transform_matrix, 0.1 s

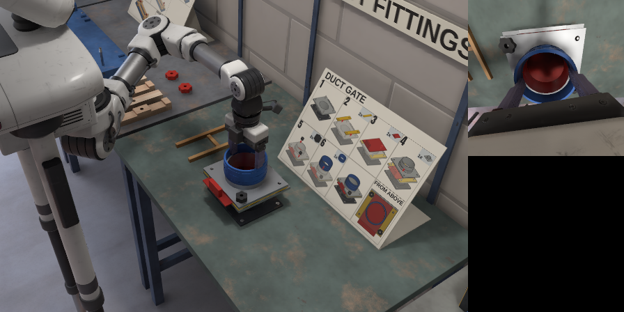R 579 -165 143, 0 -1 -100, 13 -99 1, 87. Base. Camera -21 -1007 1030, 42 63 -65, 83 -55 1
matrix: 0.991 0.135 -0.001 0.579 0.135 -0.991 -0.007 -0.165 -0.002 0.007 -1.000 0.143; gripper: 0.087
base: 0.000 0.000 0.000

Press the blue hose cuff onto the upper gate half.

matrix: 0.991 0.135 -0.003 0.579 0.135 -0.991 -0.006 -0.165 -0.004 0.005 -1.000 0.132; gripper: 0.097
